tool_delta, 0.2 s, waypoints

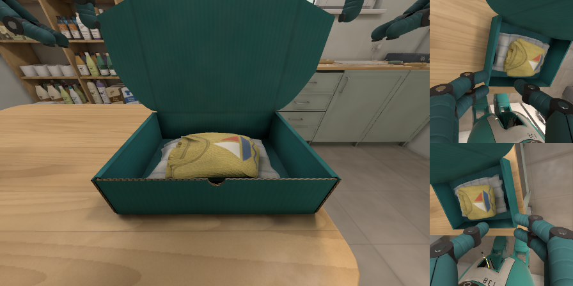R 185 -28 220, -34 94 1, 93 34 -18, 34, tips 0 -26 146, 12 25 147, -12 25 147. L -180 -22 224, 34 94 0, 92 -34 18, 34, tips 0 26 145, 12 -25 147, -12 -25 147. Base. Head 0 34. Camera 218, 0 57 82, 100 0 0

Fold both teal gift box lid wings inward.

R508513479508499466501t500500500i500500500m500500500 L507487479492500534500t500500501i500500500m500500500 B500500499 E503500
